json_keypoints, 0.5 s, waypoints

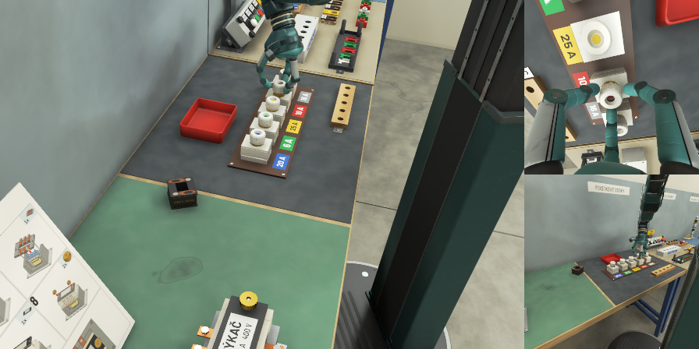R 229 -368 76, 0 -1 -100, 42 -91 1, 43, tips 0 -30 152, 25 15 152, -26 15 152. Base. Camera 547 826 749, -19 -76 -62, -98 18 8
{"arm": {"points": [229.2, -366.9, 195.7, 216.5, -339.2, 75.5, 242.5, -396.2, 76.0], "thumb": [0.0, -29.6, 151.9], "index": [25.5, 14.7, 152.1], "middle": [-25.9, 14.9, 152.3]}, "base": [0.0, 0.0, 0.000]}

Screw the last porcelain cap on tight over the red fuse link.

{"arm": {"points": [230.1, -367.3, 195.6, 198.8, -366.4, 75.6, 261.5, -369.2, 75.7], "thumb": [0.0, -29.1, 151.9], "index": [25.7, 14.7, 152.1], "middle": [-25.8, 15.3, 152.3]}}
